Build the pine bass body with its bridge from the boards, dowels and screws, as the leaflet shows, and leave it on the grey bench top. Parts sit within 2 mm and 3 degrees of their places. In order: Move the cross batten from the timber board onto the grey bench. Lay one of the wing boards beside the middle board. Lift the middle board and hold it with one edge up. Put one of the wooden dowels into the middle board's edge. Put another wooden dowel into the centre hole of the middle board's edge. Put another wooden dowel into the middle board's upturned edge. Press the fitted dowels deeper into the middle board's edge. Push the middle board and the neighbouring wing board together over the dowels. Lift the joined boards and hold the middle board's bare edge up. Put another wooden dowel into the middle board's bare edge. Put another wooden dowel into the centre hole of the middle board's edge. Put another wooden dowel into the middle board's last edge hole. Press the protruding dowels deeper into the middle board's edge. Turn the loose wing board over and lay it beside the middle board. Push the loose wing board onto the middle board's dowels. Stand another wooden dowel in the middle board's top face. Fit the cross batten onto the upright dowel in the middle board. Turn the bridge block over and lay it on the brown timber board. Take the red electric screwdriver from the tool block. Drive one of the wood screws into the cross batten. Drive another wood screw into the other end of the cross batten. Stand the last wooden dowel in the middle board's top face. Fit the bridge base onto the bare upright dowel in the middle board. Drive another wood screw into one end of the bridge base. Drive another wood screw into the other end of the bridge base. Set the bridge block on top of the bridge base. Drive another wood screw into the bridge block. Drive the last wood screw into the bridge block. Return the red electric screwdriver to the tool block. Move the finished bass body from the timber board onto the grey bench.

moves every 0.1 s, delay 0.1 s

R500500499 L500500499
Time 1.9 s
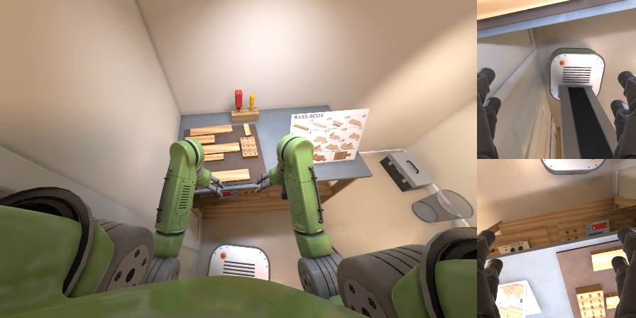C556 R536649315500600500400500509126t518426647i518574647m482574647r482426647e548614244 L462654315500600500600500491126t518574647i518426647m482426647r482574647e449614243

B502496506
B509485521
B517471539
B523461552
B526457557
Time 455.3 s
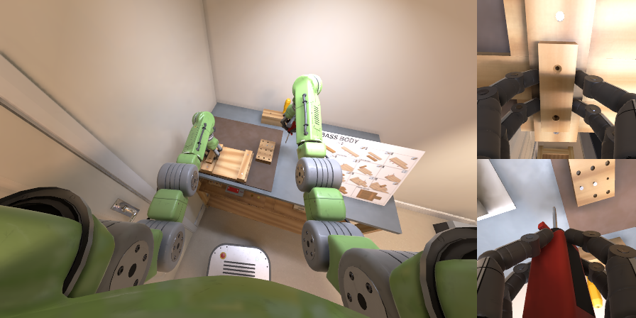C556 R563640391510597523415497552010t520490643i518516645m482525646r482479645e552597301 L460682378500600500596500474032t518524646i518476646m482476647r482524647e454606302

Ri501459473m501456477r501543475 L500502499t500502500i500499500m500499500r500502500
Ri501459473m501456477r501543475 Lt500502500i500498500m500498500r500502500
Ri501459473m501456477r501543475 Lt500503500i500497500m500497500r500503500
Ri501459473m501456477r501543475 Lt500504500i500494500m500494500r500506500
Ri501459473m501456477r501543475 L499501498i500493500m500493500r500507500
Ri501459473m501456477r501543475 Lm500493501r500507501
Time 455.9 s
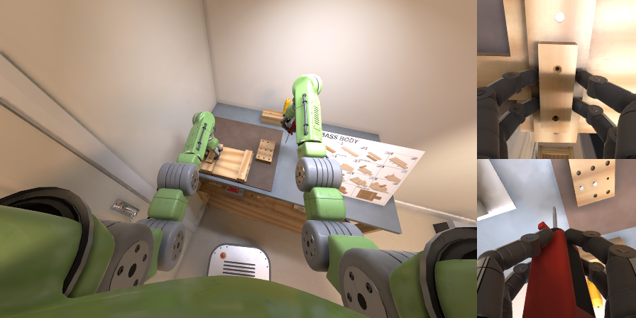C556 R563640391510597523415497552010t520490643i518516645m482525646r482479645e552597301 L460682378500600500596500474040t518528646i518473646m482473646r482527646e454606302

Ri501459473m501456477r501543475 Lt500501500i500495500r500506501
Ri501459473m501456477r501543475 L500500498i500499500m500496501r500505501
Ri501459473m501456477r501543475 L500497498i500501500m500501500
Ri501459473m501456477r501543475 L500492498
Ri501459473m501456477r501543475 L500485498i500502500r500500501
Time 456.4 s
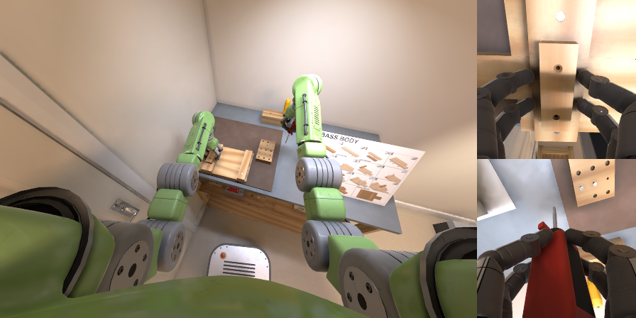C556 R563640391510597522415497552010t520490643i518516645m482525646r482479645e552597301 L460682378500600500596500474045t518530646i518468646m482468647r482533647e454605301

Ri501459473m501456477r501543475 L500478498r500497500
Ri501459473m501456477r501543475 L500474498m500501500
Ri501459473m501456477r501543475 L505478493500502500500
Ri501459473m501456477r501543475 L513488486500504500500
Ri501459473m501456477r501543475 L523494476499507500500
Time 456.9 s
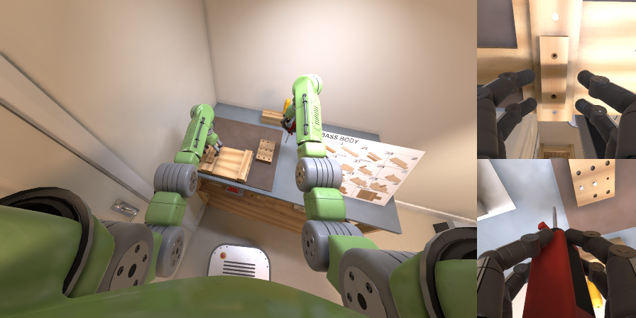C556 R563640391510597522415497552010t520490643i518516645m482525646r482479645e552597301 L462671376500600501596500472044t518530646i518470646m482470647r482531647e455602299

Ri501459473m501456477r501543475 L531495467499509500500
Ri501459473m501456477r501543475 L537495461500511500500
Ri501459473m501456477r501543475 L539495460500511500500
Ri501459473m501456477r501543475 L536495462499511500500
Ri501459473m501456477r501543475 L532496466499510500500
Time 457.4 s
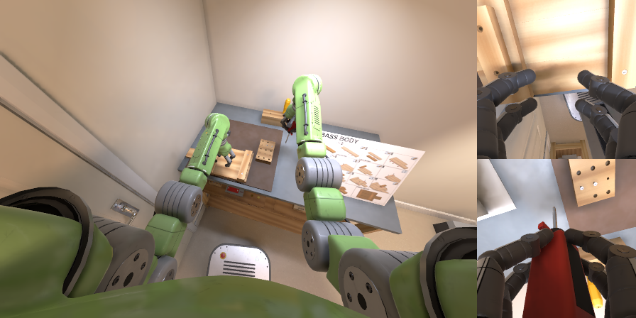C556 R562640391510597522415497552010t520490643i518516645m482525646r482479645e552597301 L479669359500600502589501455044t518530646i518470646m482470647r482531647e459603285

Ri501459473m501456477r501543475 L526497472499508500500
Ri501459473m501456477r501543475 L520498479498506500500
Ri501459473m501456477r501543475 L513499486499504499500
Ri501459473m501456477r501543475 Le502524500
Ri501459473m501456477r501543475
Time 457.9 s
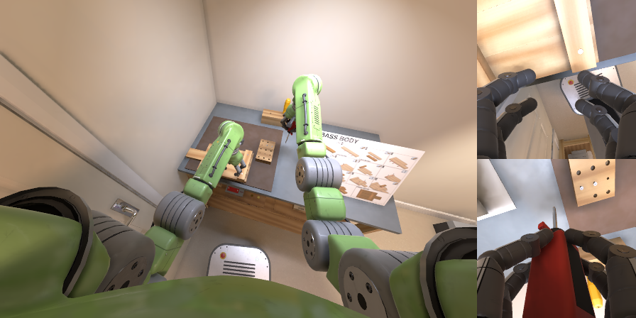C556 R562640391510597522415497552010t520490643i518516645m482525646r482479645e552597302 L491668348500600501584501445044t518530646i518470646m482470647r482531647e461603276

Ri501459473m501456477r501543475
Ri501459473m501456477r501543475
Ri501459473m501456477r501543475 B500501504
Ri501459473m501456477r501543475 L500499498 B500502515
Ri501459473m501456477r501543475 B499505531
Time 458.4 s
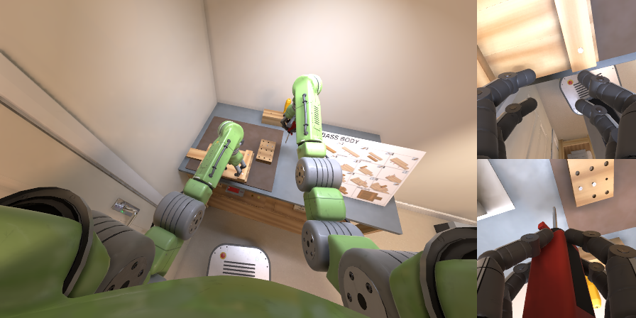C556 R562640391510597523415497552010t520490643i518516645m482525646r482479645e552597301 L490668348500600501584500445044t518530646i518470646m482470647r482531647e461603276

Ri501459472m501456477r501543475 L498499499 B498507547
Ri501459472m501456477r501543475 B497509559
Ri501459472m501456477r501543475 B497510566
Ri501459472m501456477r501543475 B497511569
Ri501459472m501456477r501543475 L499499498500500500500 B497511568
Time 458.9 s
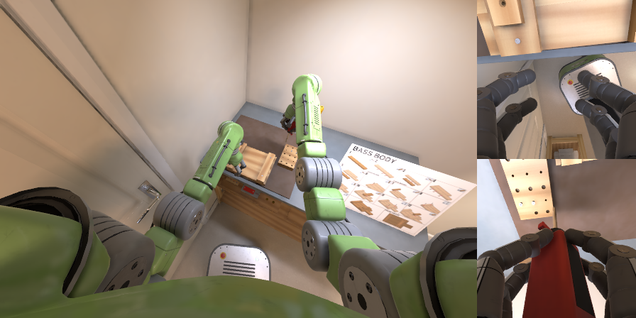C556 R562640391510597522415497552010t520490643i518516645m482525646r482479645e555597300 L491668348500600501584500445044t518530646i518470646m482470647r482531647e463603276

Ri501459472m501456477r501543475 B497510562
Ri501459472m501456477r501543475 L501499498 B498508551
Ri501459472m501456477r501543475 B499505538
Ri501459472m501456477r501543475 B499503522
Ri501459472m501456477r501543475
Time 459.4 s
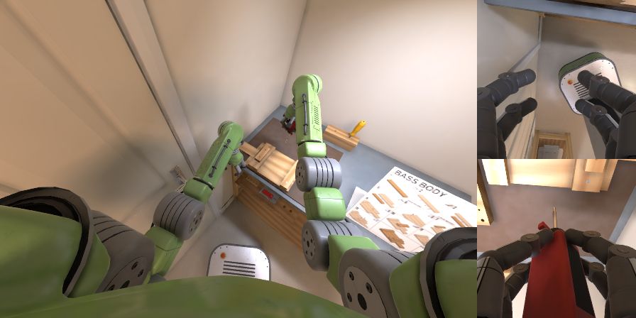C556 R563640391511597522415497552010t520490643i518516645m482525646r482479645e554597301 L491668348500600500584500445044t518530646i518470646m482470647r482531647e463603276

Ri501459472m501456477r501543475
Ri501459472m501456477r501543475
Ri501459472m501456477r501543475
Ri501459472m501456477r501543475
Ri501459472m501456477r501543475
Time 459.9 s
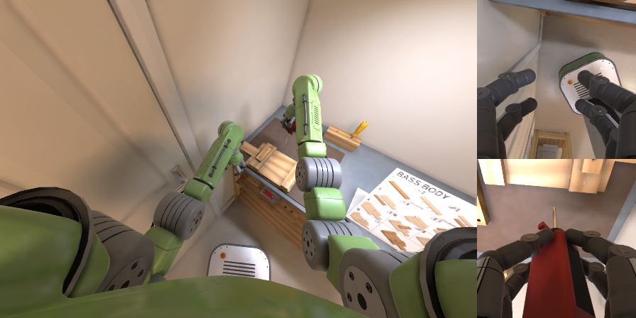C556 R562640391510597522415497552010t520490643i518516645m482525646r482479645e551597301 L491668348500600500584500445044t518530646i518470646m482470647r482531647e461603276

Ri501459472m501456477r501543475
Ri501459472m501456477r501543475
Ri501459472m501456477r501543475
Ri501459472m501456477r501543475
R504499496i501459472m501456477r501543475 L503499501502500499500t500496500i500504500m500505500r500495500
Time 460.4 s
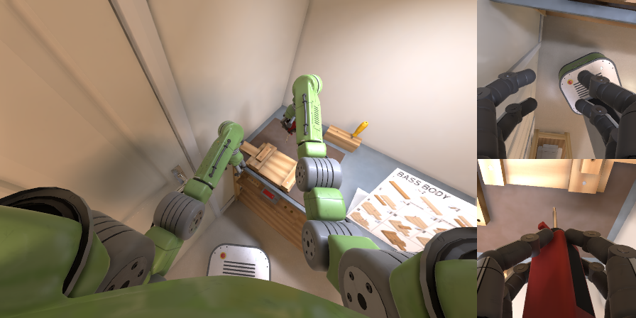C556 R563640391510597523415497552010t520490643i518516645m482525646r482479645e552597301 L491668348500600500584500445044t518530646i518470646m482470647r482531647e461603276

R513499492i501459472m501456477r501543475 L509499505507500496500
R524500486i501459472m501456477r501543475 L517500511512499493500t500496500i500504500m500505500r500495500
R534502481i501459472m501456477r501543475 L525501517516499490500t500496500i500504500m500505500r500495500
R541504478i501459472m501456477r501543475 L530501522519499488500t500496500i500504500m500505500r500495500
R543503478i501459472m501456477r501543475 L533501525520498487500t500496500i500504500m500505500r500495500
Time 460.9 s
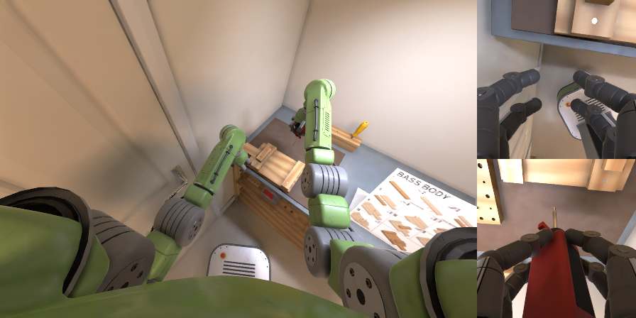C556 R575642385510597523415497552010t520490643i518516645m482525646r482479645e556600298 L500668355511598519584501446033t518524646i518475646m482476647r482524647e461606273

R542503478i501459472m501456477r501543475 L533502525520498487500t500496500i500504500m500505500r500495500
R541504478500500500500i501459472m501456477r501543475 L531502522521498487500t500496500i500504500m500505500r500495500
R541504478i501459472m501456477r501543475 L529502517522499487500t500496500i500504500m500505500r500495500
R541504478500500500500i501459472m501456477r501543475 L527502514522499487500t500496501i500504501m500505500r500495500
R539505479i501459472m501456477r501543475 L524502511521498487500t500496501i500504501m500505500r500495500
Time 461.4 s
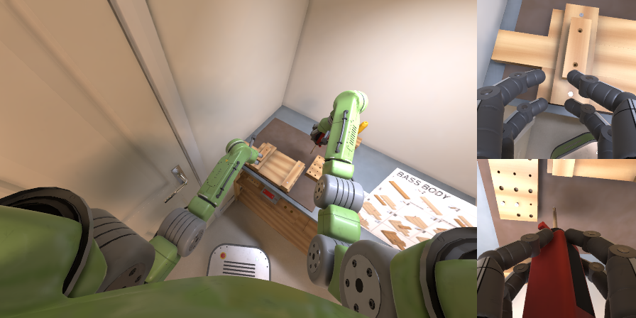C556 R597645374509597523415496552010t520490643i518516645m482525646r482479645e565604290 L517669368530580552586501449021t518518646i518481646m482483647r482517647e461615268

R534508481i501459472m501456477r501543475 L521501509519498488500t500495500i500504500m500505500r500495500
R527510485i501459472m501456477r501543475 L517501507516499490500t500494500i500506500m500505500r500495500
R519510489i501459472m501456477r501543475 L514501507512500492500t500494500i500506500m500505500r500494500
R511506493i501459472m501456477r501543475 L509501505508500495500t500494500i500505500m500505500r500494500
R504502496i501459472m501456477r501543475 L504500502t500494500i500506500m500505500r500494500
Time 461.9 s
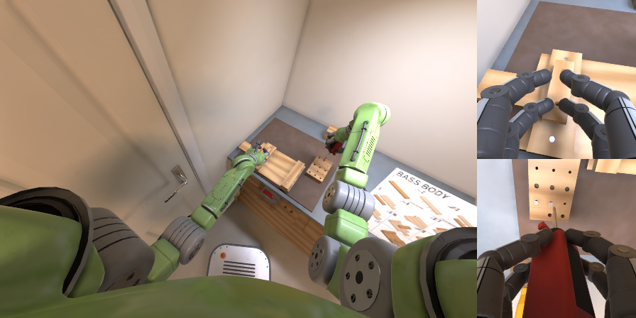C556 R613650367509597523415496552010t520490643i518516645m482525646r482479645e572607286 L527669374541556572587500451006t518510647i518488647m482490647r482509647e460623265

Ri501459472m501456477r501543475 L500499500502500499500i500506500m500505500
R498497498i501459472m501456477r501543475 Lt500497500i500506500
Ri501459472m501456477r501543475 Lt500497499i500504498m500505498r500495498
R498498498i501459472m501456477r501543475 L498501498t500494497i500507496m500508496r500491496
R497500498501500499500i501459472m501456477r501543475 L498504499t500496498i500504498m500505498r500494498
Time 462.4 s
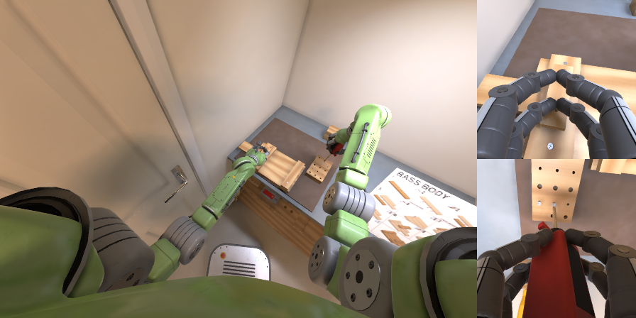C556 R614651367509597523415496552010t520490643i518516645m482525646r482479645e572608286 L528669375541554573587500451000t518505647i518492647m482494647r482507648e460624265

R496501498501500498500i501459472m501456477r501543475 L498506499t500496498i500505498m500506497r500493497
R496502498i501459472m501456477r501543475 L498506499t500496498i500506498m500507497r500492497
R498502498i501459472m501456477r501543475 L498506498r500493497
R499503499i501459472m501456477r501543475 L498505499m500506497
R499503499i501459472m501456477r501543475 L499504499
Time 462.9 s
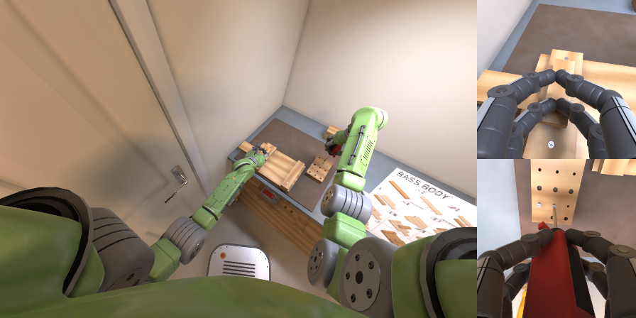C556 R613652366511597523415497552010t520490643i518516645m482525646r482479645e571609284 L528672375541554573587500451000t518505647i518492647m482494647r482506647e460625265

R498503499i501459472m501456477r501543475 L499503499i500505498
R498504498i501459472m501457477r501543475 L499502499t500497498r500494497
Ri501459472m501457477r501543475 L499502499
R499501499i501459472m501457477r501543475
R499497499i501459472m501457477r501543475 L499501499m500505497
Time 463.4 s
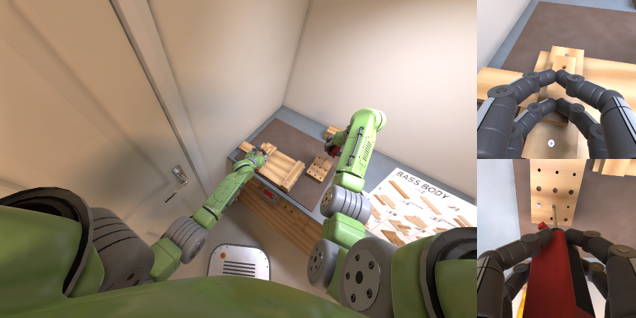C556 R613654366511596524415497552010t520490643i518516645m482525646r482479645e571610285 L528674375541554573587500451000t518505646i518492647m482494647r482506647e461625265

R500491499i501459472m501456477r501543475 L499502499
R500483499i501459472m501457477r501543475 L499503498m500505498
R499475499i501459472m501457477r501543475 Lr500495498
R498472499i501459472m501457477r501543475
R494472501i501459472m501457477r501543475 L498503498499500500500m500505498r500496498
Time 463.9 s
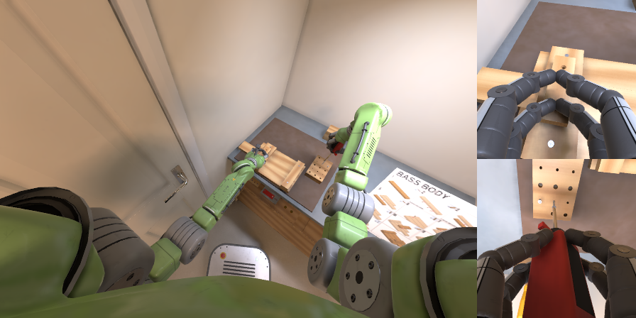C556 R613647366511596524415497552010t520490643i518516645m482525646r482479645e571608285 L528674375541554574587500451000t518505646i518492647m482493646r482505647e460625265

R485477503500498500500i501459472m501457477r501543475 Li500504498
R473480506500496500500i501459472m501457477r501543475
R460480509500494500500i501459472m501457477r501543475 Lt500497499
R451483511500492500500i501459472m501457477r501543475 Lr500496498
R447490512500490500500i501459472m501457477r501543475 Lm500504498
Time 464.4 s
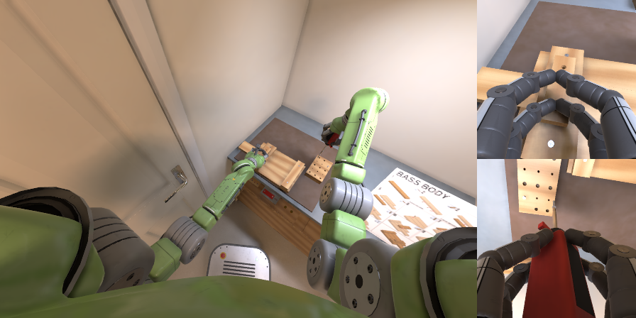C556 R600635370510596525411497546010t520490643i518516645m482525646r482479645e568602286 L528674375541554573587500451000t518505646i518492646m482493646r482506646e460625265

R446496512499490500500i501459472m501457477r501543475 Lt500497498
R447498512500490500500i501459472m501457477r501543475 Lr500496498
R447498513500490501500i501459472m501457477r501543475
R447498512500490501500i501459472m501457477r501543475
R447498512500490500500i501459472m501457477r501543475 Lt500498499
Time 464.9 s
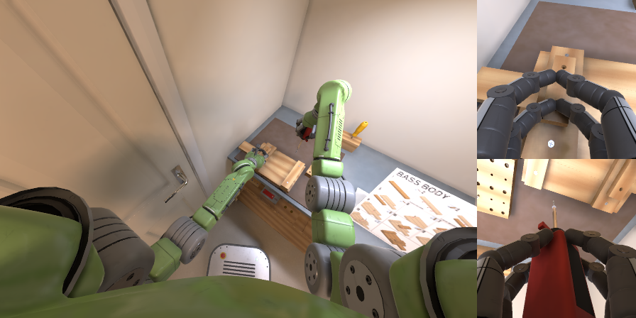C556 R572634377505597525404497529010t520490643i518516645m482525646r482479645e557601289 L528674375541554573587500451000t518505646i518493646m482493646r482506646e460625265

R446500512500490500500i501459472m501457477r501543475 Lr500497498
R449500512501492501500i501459472m501457477r501543475
R455503510501495501500i501459472m501457477r501543475 Li500503498
R463504508500497501500i501459472m501457477r501543475 Lm500503499
R472504505i501459472m501457477r501543475
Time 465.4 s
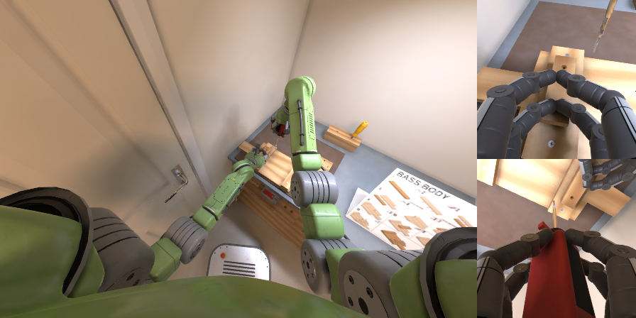C556 R545636383501597526401497516010t520490643i518516645m482525646r482479645e548600293 L528674375541554573587500451000t518506646i518493646m482494646r482507646e461625265

R482502503501500500500i501459472m501457477r501543475
R491501501i501459472m501457477r501543475
Ri501459472m501457477r501543475
Ri501459472m501457477r501543475
Ri501459472m501457477r501543475
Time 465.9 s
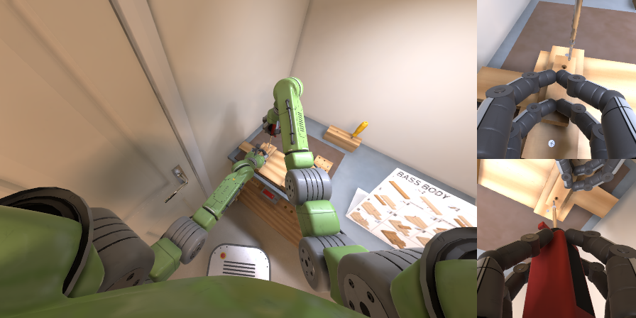C556 R539637385501597526401497515010t520490643i518516645m482525646r482479645e544599294 L528674375541554573587500451000t518505646i518492646m482494646r482507646e461625265

Ri501459472m501457477r501543475
R500498498i501459472m501457477r501543475
Ri501459472m501457477r501543475
Ri501459472m501457477r501543475
R501498499i501459472m501457477r501543475
Ri501459472m501457477r501543475
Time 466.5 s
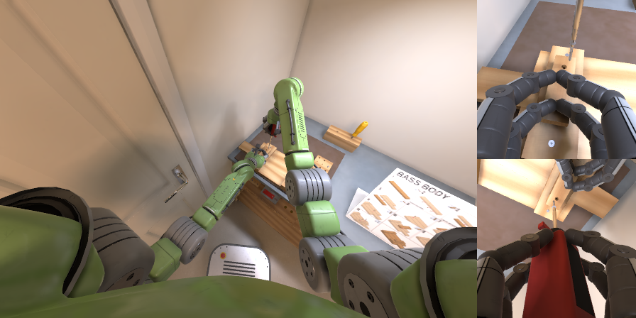C556 R539637384501597526401497515010t520490643i518516645m482525646r482479645e544600294 L528674375541554573587500451000t518505646i518492646m482494646r482507646e461625265

R500498499i501459472m501457477r501543475
Ri501459472m501457477r501543475
R497501500499500500500i501459472m501457477r501543475 Lt500497499
R494504501499500501500i501459472m501457477r501543475
R495505501i501459472m501457477r501543475 Li500504499
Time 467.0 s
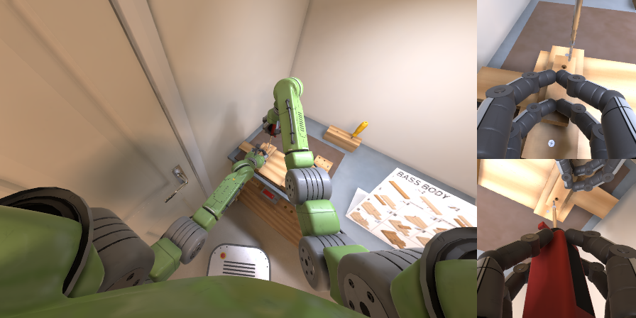C556 R539638385501597525401497515010t520490643i518516645m482525646r482479645e544599295 L528674375541554573587500451000t518505646i518492646m482494646r482507646e461625265

R498503500i501459472m501457477r501543475 Lr500497499
R500502499i501459472m501457477r501543475 Lm500502499
R500503498i501459472m501457477r501543475
R500504498i501459472m501457477r501543475
R499505499i501459472m501457477r501543475
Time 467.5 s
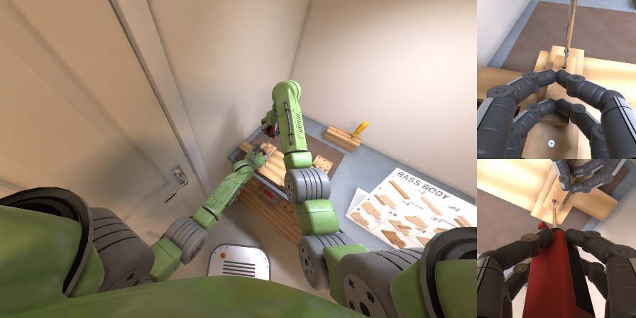C556 R538641385500597525401496515010t520490643i518516645m482525646r482479645e544600295 L528674375541554573587500451000t518505646i518492646m482494645r482506646e461625265

R499505499i501459472m501457477r501543475
R499505498i501459472m501457477r501543475
R500505498i501459472m501457477r501543475
R500504499i501459472m501457477r501543475
R500503499i501459472m501457477r501543475 Lt500498499
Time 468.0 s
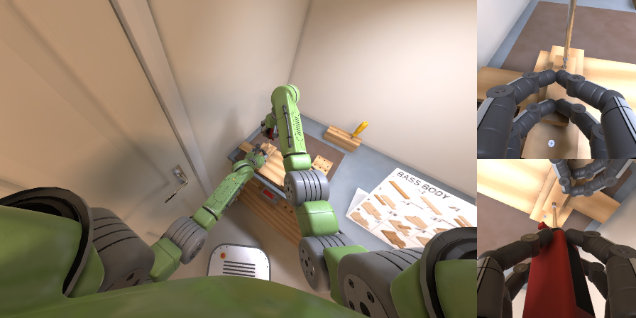C556 R538645385500597525401496515010t520490643i518516645m482525646r482479645e544602294 L528674375541554573587500451000t518505646i518492646m482494645r482506646e461625265

R500502499i501459472m501457477r501543475
R500501498i501459472m501457477r501543475
R500500498i501459472m501457477r501543475
R499501498499500500500i501459472m501457477r501543475
R499502498i501459472m501457477r501543475
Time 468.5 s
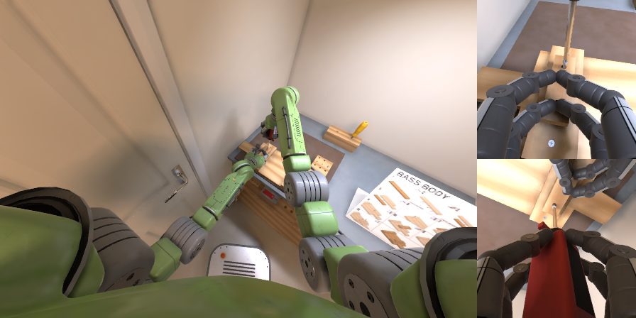C556 R538646385500597525401496515010t520490643i518516645m482525646r482479645e544603294 L528674375541554573587500451000t518505646i518492646m482493645r482506646e461625265

Ri501459472m501457477r501543475
Ri501459472m501457477r501543475
Ri501459472m501457477r501543475
Ri501459472m501457477r501543475
Ri501459472m501457477r501543475
R500504498i501459472m501457477r501543475
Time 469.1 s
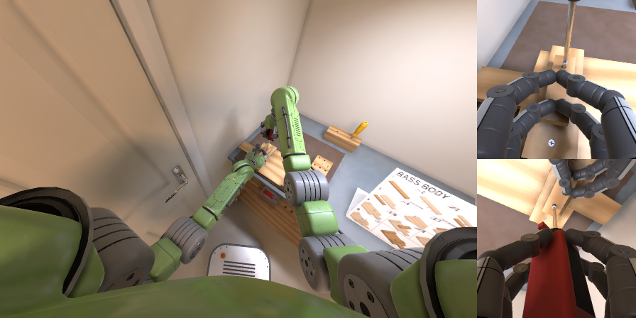C556 R538646385500597525401496515010t520490643i518516645m482525646r482479645e544603295 L528674375541554573587500451000t518505646i518492646m482493645r482506646e461625265

R500507497i501459472m501457477r501543475
R501510496498500500500i501459472m501457477r501543475
R501513495i501459472m501457477r501543475 Li500503499
R501515495497500499500i501459472m501457477r501543475
R501516495t499524486i500460474m500456477
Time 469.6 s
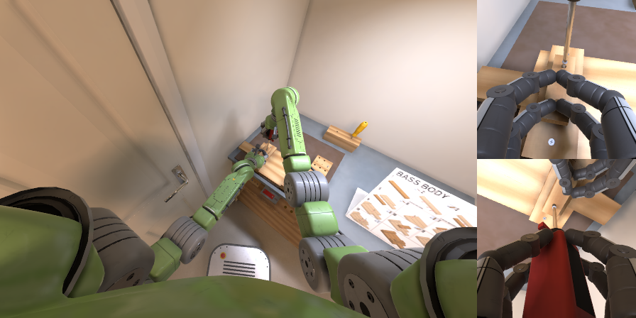C556 R538646385500597526401496515010t520490643i518516645m482525645r482479645e544603295 L528675375541554573587500451000t518505646i518492646m482493645r482506646e461626266

R501517496496500500500
R501517495
hold
R501518494
hold
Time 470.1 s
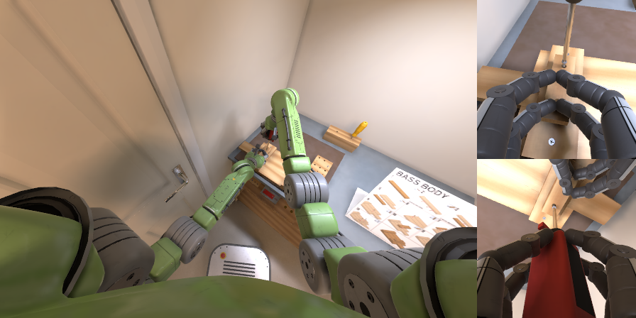C556 R538647386500596527401496515010t520490643i518516645m482525645r482479645e544604294 L528675375541554573587500451000t518505646i518492646m482493645r482506646e461626266

R501518495494500499500
R501518495
hold
R502519494
hold
